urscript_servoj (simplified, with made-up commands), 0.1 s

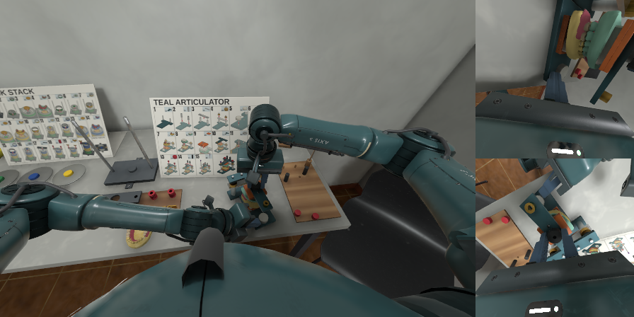R joints 69 35 -76 113 -105 98 86, 395 -104 121, 0 1 -100, 18 98 1, 27. L joints 64 25 -108 116 -157 35 -47, 320 -94 29, 20 -72 -67, 18 -64 75, 0. Torso joints 405. Base. Head -8 46. Camera 108 -11 534, 69 -10 -72, -14 -99 0
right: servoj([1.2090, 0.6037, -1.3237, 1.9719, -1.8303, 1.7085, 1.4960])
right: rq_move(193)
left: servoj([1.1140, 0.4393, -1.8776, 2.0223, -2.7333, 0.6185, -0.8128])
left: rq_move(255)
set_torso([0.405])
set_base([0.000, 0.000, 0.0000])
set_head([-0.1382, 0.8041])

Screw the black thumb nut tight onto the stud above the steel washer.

right: servoj([1.1996, 0.6013, -1.3177, 1.9677, -1.8399, 1.7202, 1.6306])
right: rq_move(204)
left: servoj([1.1143, 0.4374, -1.8806, 2.0200, -2.7299, 0.6200, -0.8136])
set_base([0.000, 0.000, 0.0002])
